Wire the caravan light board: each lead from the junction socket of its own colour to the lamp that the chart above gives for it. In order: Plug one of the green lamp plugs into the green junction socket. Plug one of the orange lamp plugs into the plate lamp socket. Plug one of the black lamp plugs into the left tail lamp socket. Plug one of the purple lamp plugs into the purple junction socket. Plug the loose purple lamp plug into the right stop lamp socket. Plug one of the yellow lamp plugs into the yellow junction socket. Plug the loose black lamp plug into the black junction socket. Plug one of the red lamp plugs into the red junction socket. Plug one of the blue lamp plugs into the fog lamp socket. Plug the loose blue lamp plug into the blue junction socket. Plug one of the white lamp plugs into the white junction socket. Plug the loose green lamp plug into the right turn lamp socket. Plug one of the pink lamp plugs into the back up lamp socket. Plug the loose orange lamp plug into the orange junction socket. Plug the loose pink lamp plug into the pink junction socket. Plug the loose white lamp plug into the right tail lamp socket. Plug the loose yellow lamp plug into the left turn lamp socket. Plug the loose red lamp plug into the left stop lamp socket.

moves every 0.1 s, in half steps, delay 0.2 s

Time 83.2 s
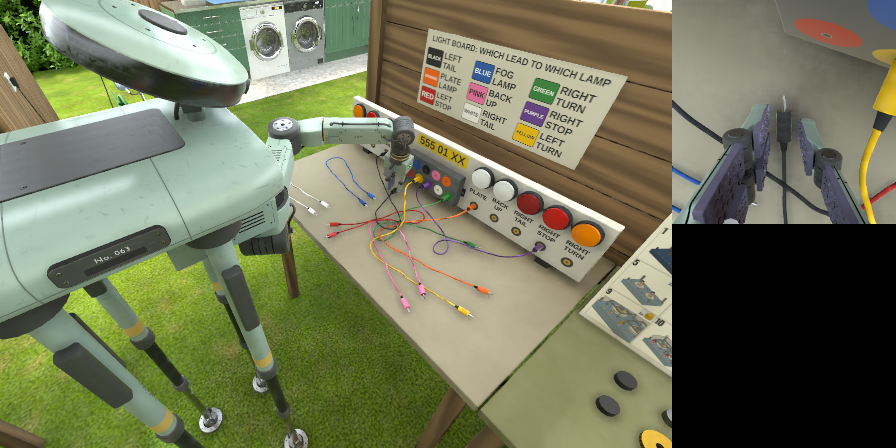C543 R552683486504598521581509442024e460625470

R491504488
R497504495
hold
R499504498498500501476
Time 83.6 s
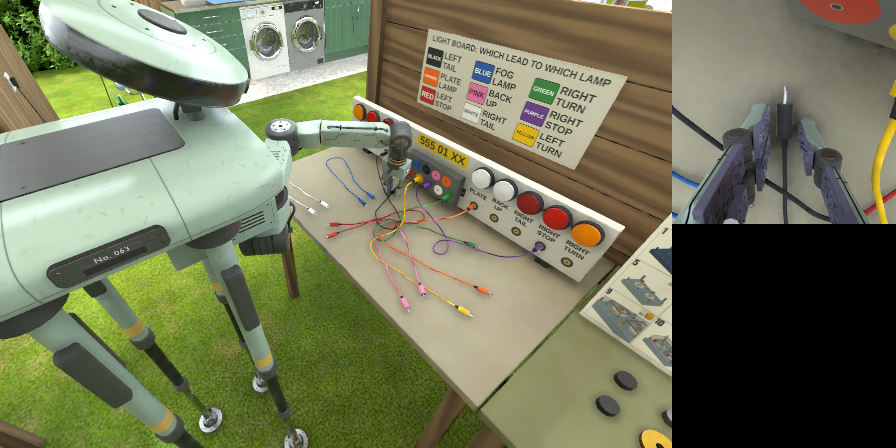C543 R551685485504598521581509442024e458626470

hold
hold
R498502501501500502500
hold
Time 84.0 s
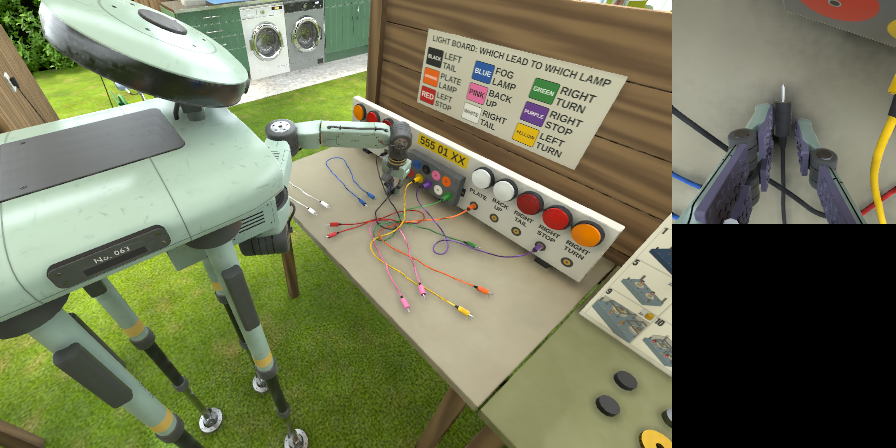C543 R551686484505598520581508442018e457626470

hold
hold
hold
R502490499
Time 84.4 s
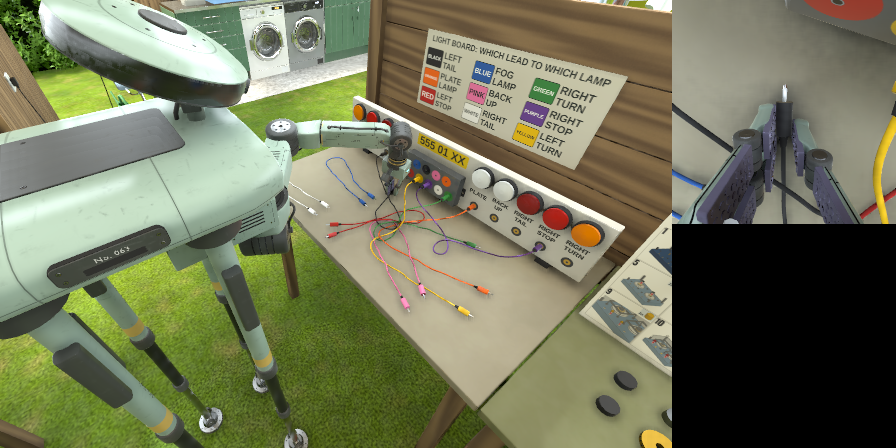C543 R550686484504598521581509442013e458626470

R502474499
R503444495499504498500
R505420488499512496500e494462493
R512404476497524495500e498458492
R520400464494534493500e498464492
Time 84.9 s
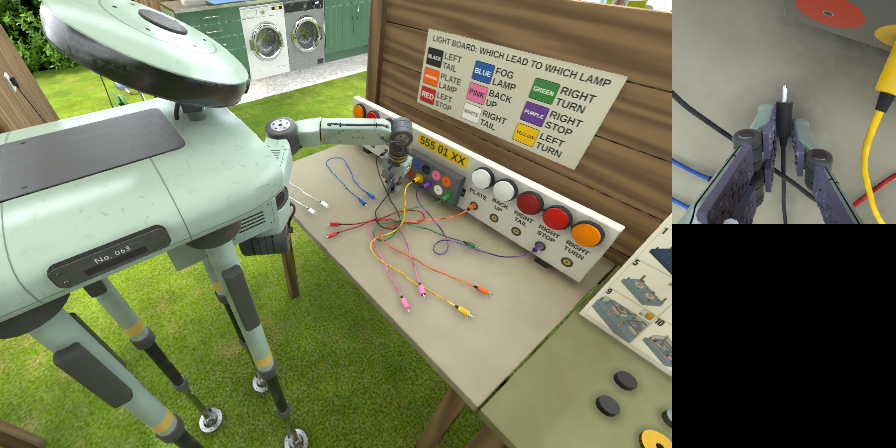C543 R551680484505598520580508441013e458624470

R533416450492536494500e513476495
R544444447494532493500e530486496
R550480469497520497500
R550504495498510499500
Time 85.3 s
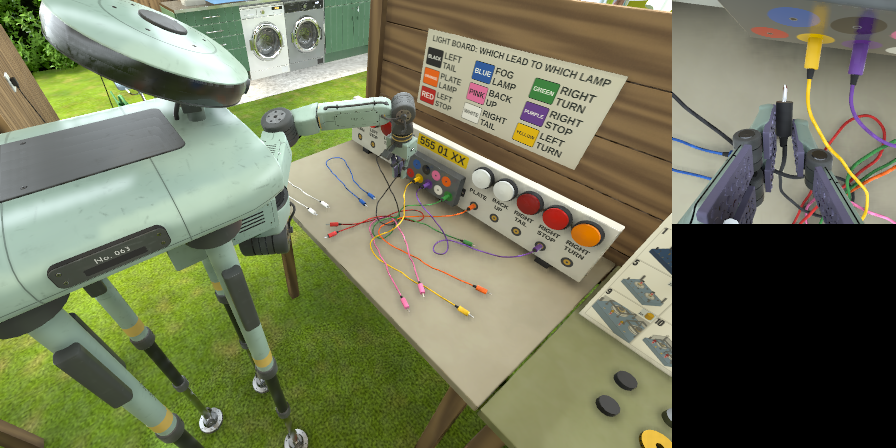C543 R555661477513598515566503425013e458617468

R536514511
R522512513
hold
hold
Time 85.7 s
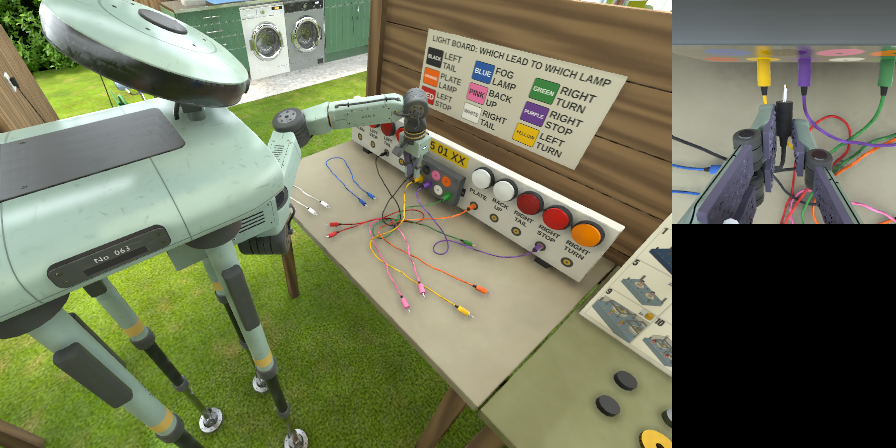C543 R564659474515598511559500419013e466617468

R500500500
hold
R502500501
R507500504499498498500
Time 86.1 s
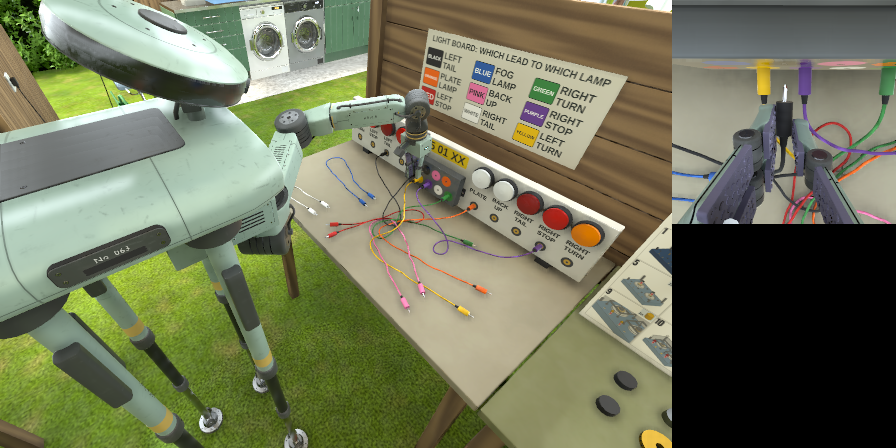C543 R565660475516598512559500419013e467618468

R513500509501496498500
R513500509501496498500
R513500509
R513500511
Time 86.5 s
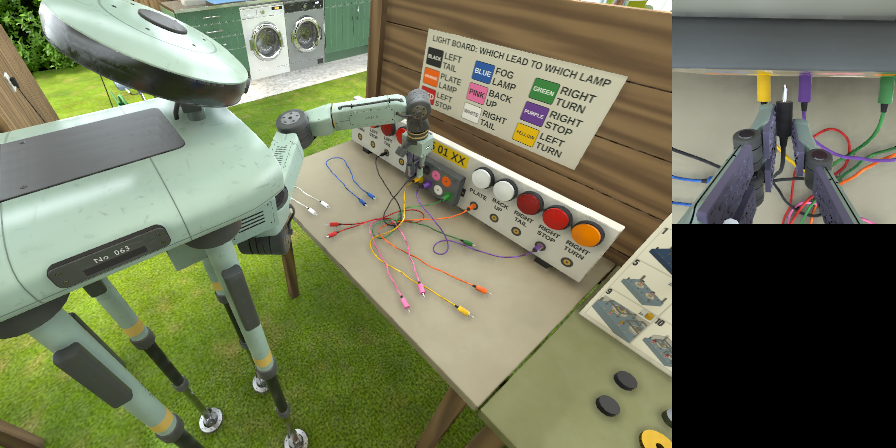C543 R567660476517598513560500420013e468618468

R515500511
R515500511
R518500512
R518500514e515494496
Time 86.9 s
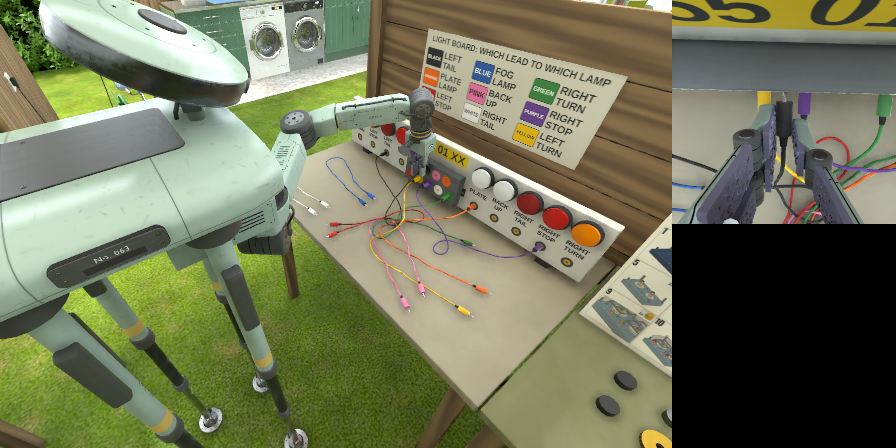C543 R570660478516598512561500421013e471618468

R520500513
R520500513
hold
hold
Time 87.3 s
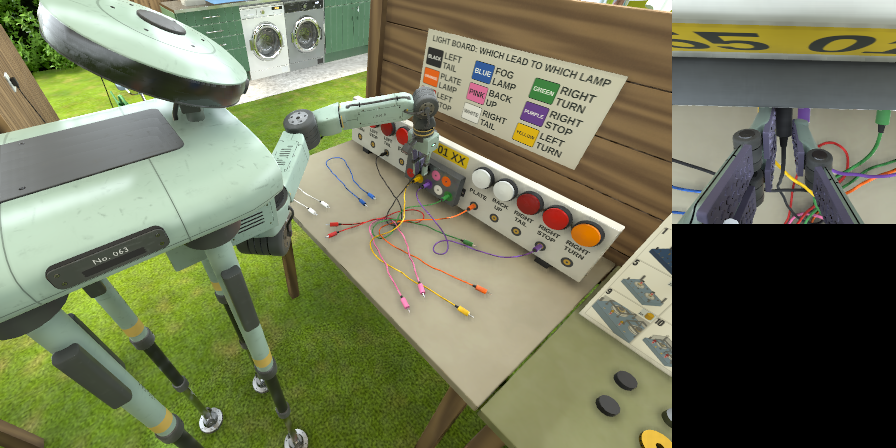C543 R572660479515598512561500421013e474618467

R505500505501500498500
R498500501
R498500499500500500500
R498500499500500500511
hold
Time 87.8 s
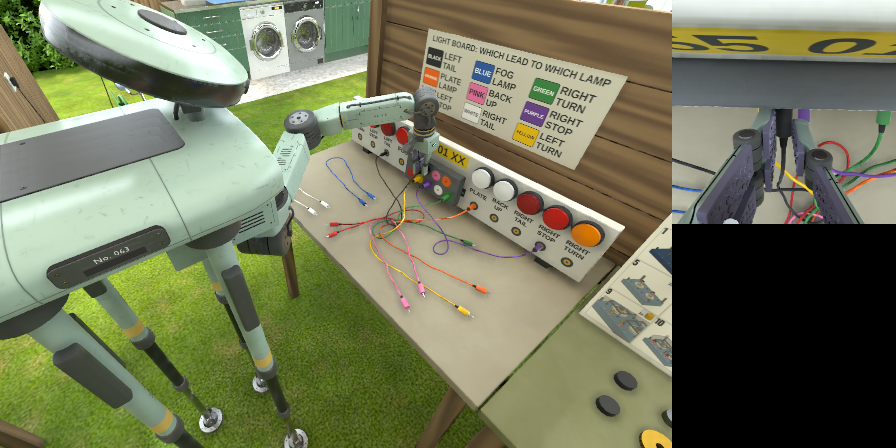C543 R572660479514598511561500420013e474618467

hold
hold
hold
hold
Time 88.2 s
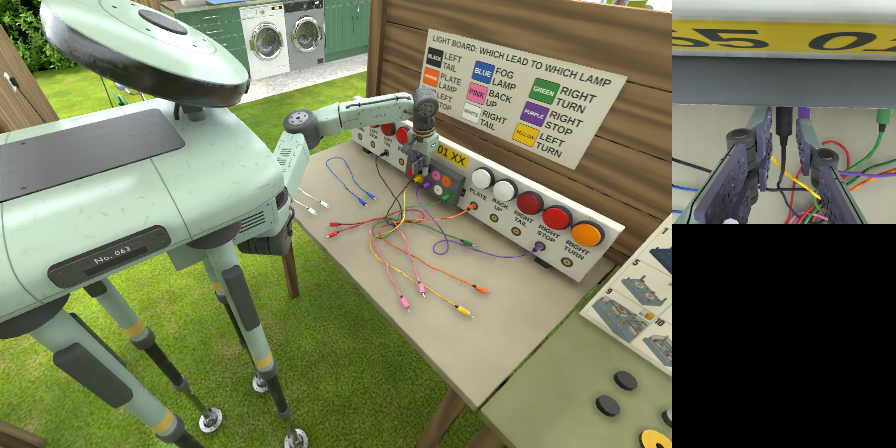C543 R571660479515598512561500420024e474618467

R495486495
R485474489500502500500
R460462475500516500500
R439462462500532500500e441486505
R426472453501554502500e423496506
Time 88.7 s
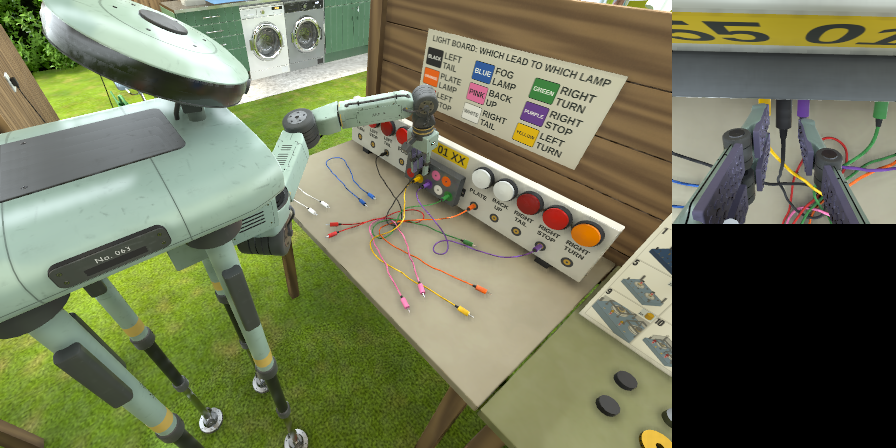C543 R571658478515598512561500420024e473617467

R423484452501570502500e421510506
R426496455501578502500e427524506
R429498458501584502500
R434500459502586501500
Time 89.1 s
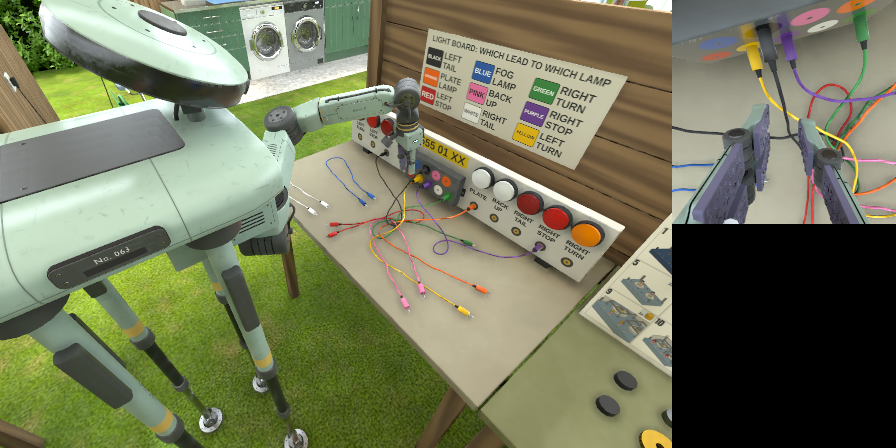C543 R556651469518598507530501405024e458616468

R439502462500584500500e453538502
R439502464500584500500e454522498
R441502466500584500500e453506494
R446502467502584499500e459498492
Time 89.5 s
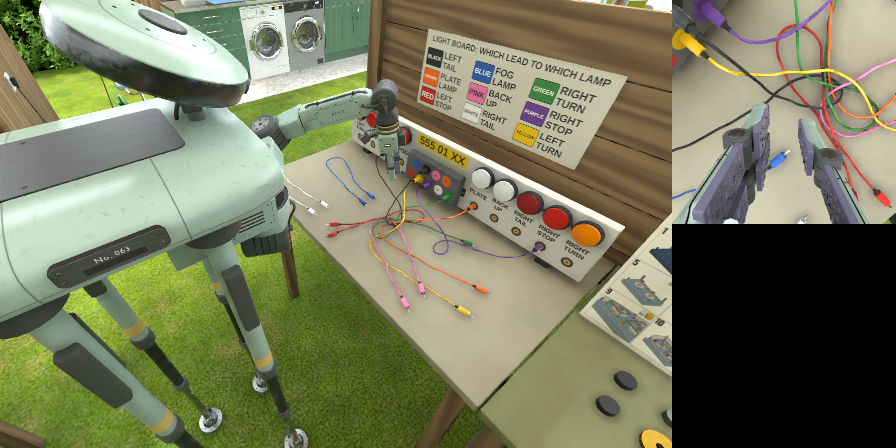C543 R542651461519598498471503404024e446623469

R446502467502586499500e458494490
R446502467500584500500e462482487
R446502467500584500500e459472484
R446502467499584498500e463480485
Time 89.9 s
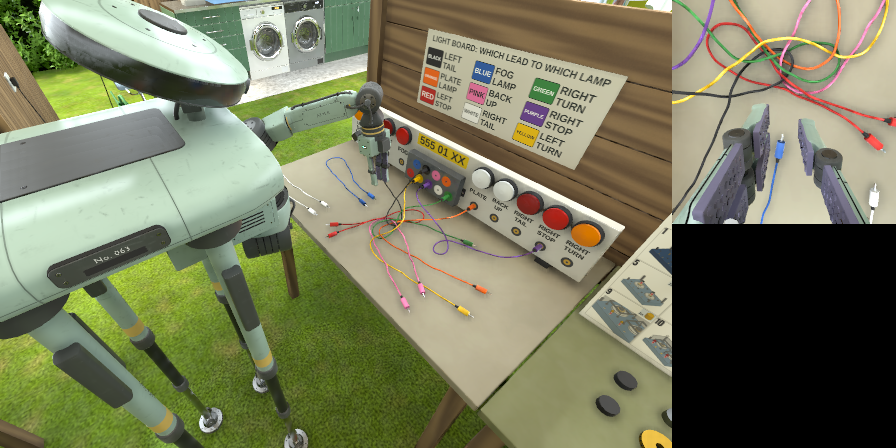C543 R530652454516598488422505438024e437624467

R443504465499586498500e465480484
R445508465499584498500e466474482
R443512463500584500500e469480483
R443520463498582501500e469490485
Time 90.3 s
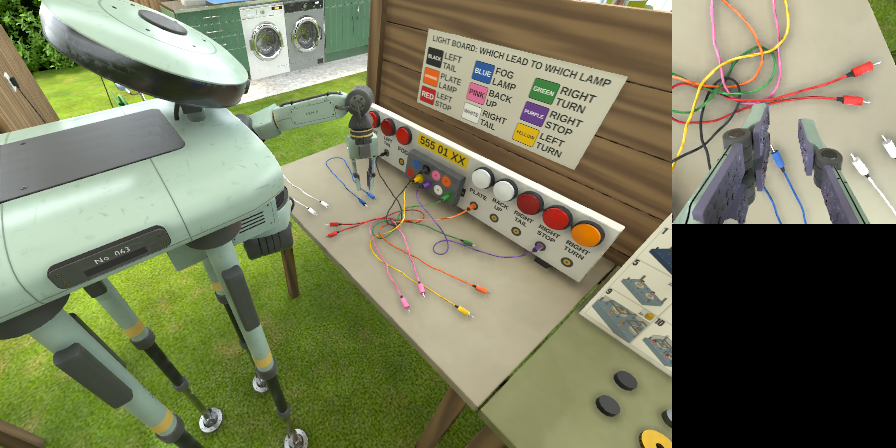C543 R519652446507598482400507494024e428619464

R443528463498580499500e469496485
R445544465498580499500e470502487
R452558467498574499500e473510491
R464562474498560501500e482508494
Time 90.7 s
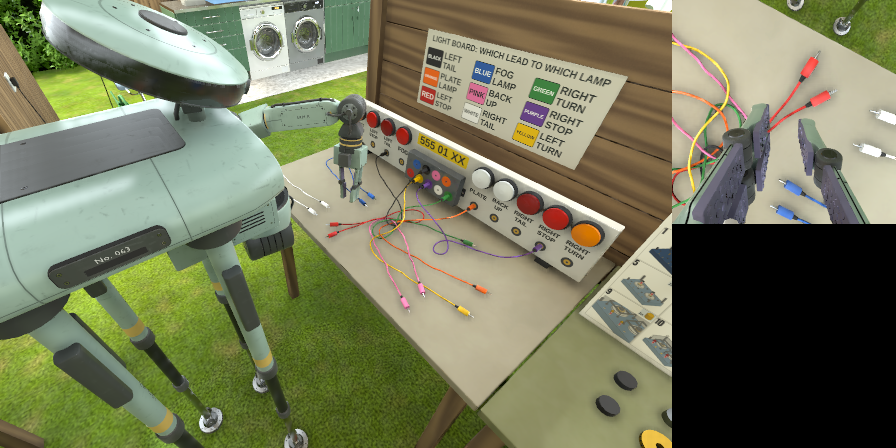C543 R507656439497598480414507551024e421616461

R475556482498544501500e487516499
R484542488500526500500
R492528494500510500500
R498514499
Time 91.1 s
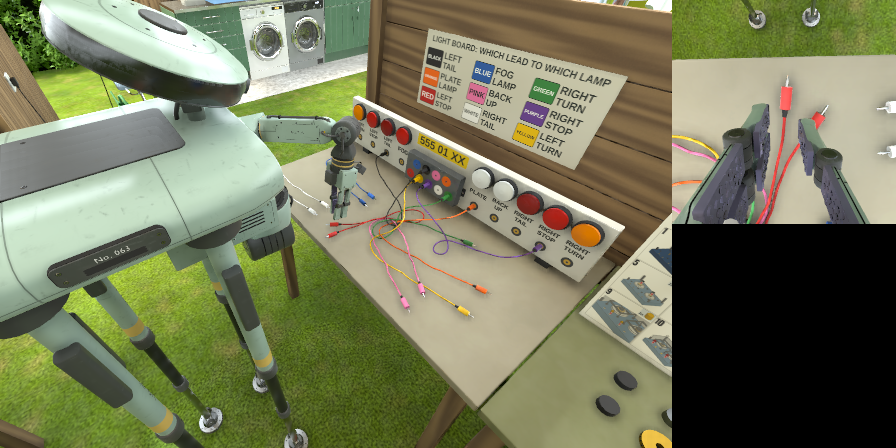C543 R499668433489598482445509583024e417619459

hold
hold
hold
R501518498
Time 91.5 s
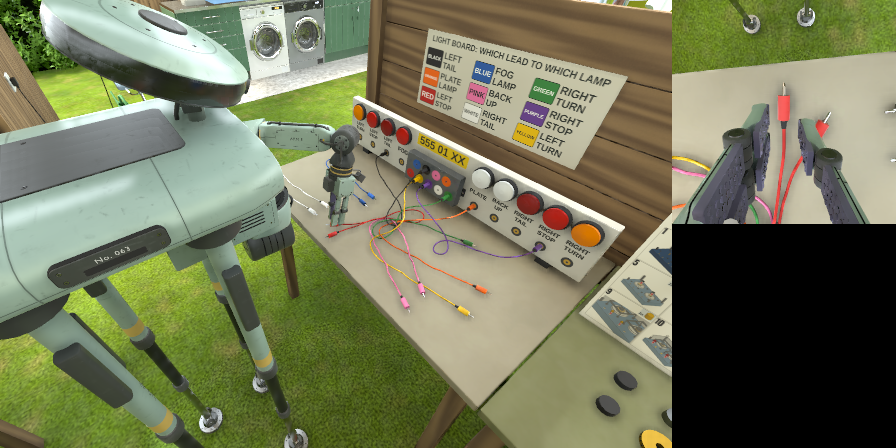C543 R497672432488598483449509586024e417621460

R501536498
R503550495499500498500e497522503
R503552495
R501542498
